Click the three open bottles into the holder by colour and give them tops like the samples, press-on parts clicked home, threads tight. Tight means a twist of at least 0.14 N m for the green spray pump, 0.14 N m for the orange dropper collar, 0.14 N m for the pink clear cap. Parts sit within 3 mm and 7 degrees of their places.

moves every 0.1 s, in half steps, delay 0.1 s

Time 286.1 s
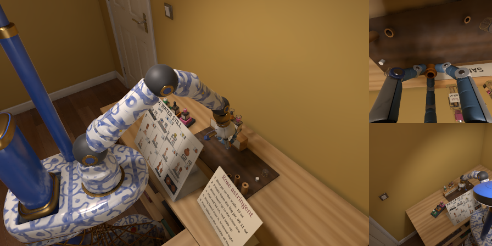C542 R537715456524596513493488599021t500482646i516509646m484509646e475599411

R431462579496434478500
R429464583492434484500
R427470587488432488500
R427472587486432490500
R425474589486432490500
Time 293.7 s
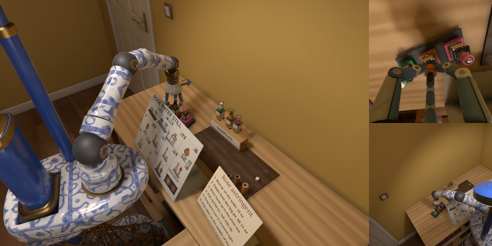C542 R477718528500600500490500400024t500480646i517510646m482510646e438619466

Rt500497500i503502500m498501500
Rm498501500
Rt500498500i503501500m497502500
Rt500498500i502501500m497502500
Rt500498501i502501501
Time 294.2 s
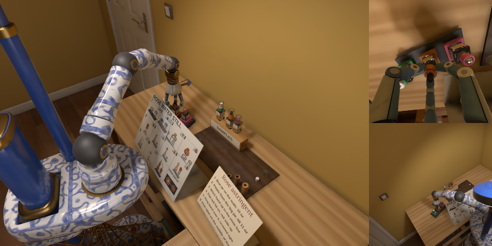C542 R477719528500600500490500400031t500476646i521512646m479511646e438619466

Rt500498501
R500498500
R500498500500474500500
R502496500500428500500i501500500
R502496500500392500500
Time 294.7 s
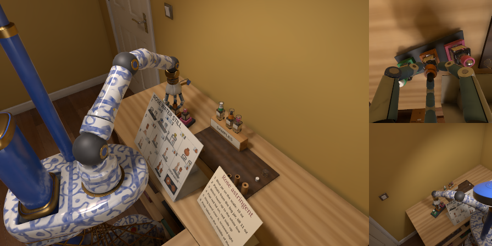C542 R477718528500600500513500401035t500474647i522513647m478512646e440619465

R500496500500380500500
R500496498500378498500
R500498498500378500500
R500498500500378500500
R500500500500378500500
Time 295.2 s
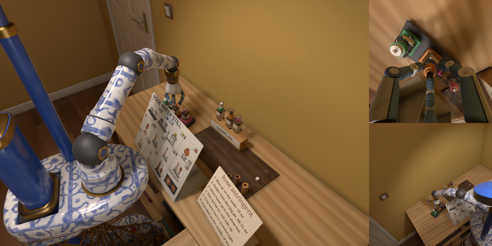C542 R477718528500600500594500466036t500474647i523513647m478512646e446617462

R500498500500378500500
R500498500500378500500
R502500500500378500500
R500500500500378500500
R500500500500378500500
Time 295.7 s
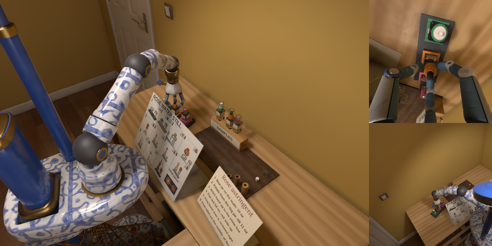C542 R477718528500600501573500569036t500474647i523513647m478512646e453618459

R500500500498378500500
R500500500498378500500
R500500500498380500500
R500500498500380500500e530512487
R500500498500378500500
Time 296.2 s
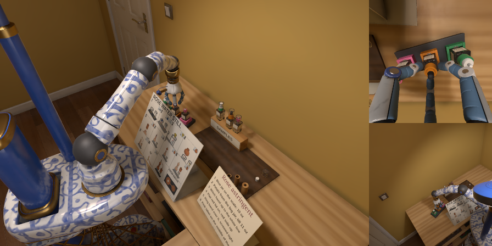C542 R477718528500600500472500596036t500474647i523513647m478512646e459620456

R500500500500378500500
R500500500498378500500
R500500500498378500500
R500500500500378500500
R498500500500378500500
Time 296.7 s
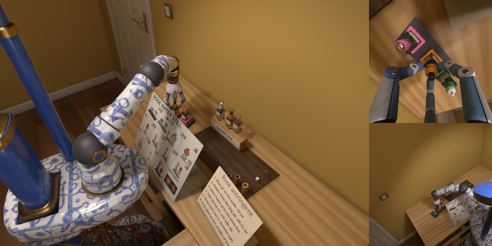C542 R477718528500600500402500518036t500474647i523513647m478512646e465624454

R498500498500378500500
R500500500500378500500
R502500500500378500500
R500500500500404500500
R500500498500452500500
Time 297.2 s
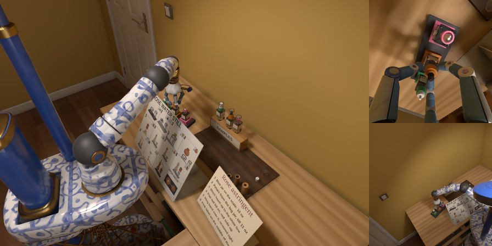C542 R477718528500600500434500425036t500474647i523513647m478512646e469627452

hold
hold
R500500500500500500500
hold
hold
R498498500
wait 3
Rt500505500i495498500m504498501
hold
Rt500505500i495498500m504498500
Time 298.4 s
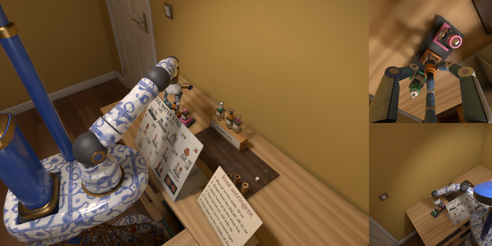C542 R477718528500600500438500421032t500476647i521512647m479512647e469627451

Rt500505500i495497500m505497500
Rt500505500i495497500m505497500
Rt500503500i495497500m501500500
Rt500502499i497498499m504498498
Rt500506497i493496496m508495496
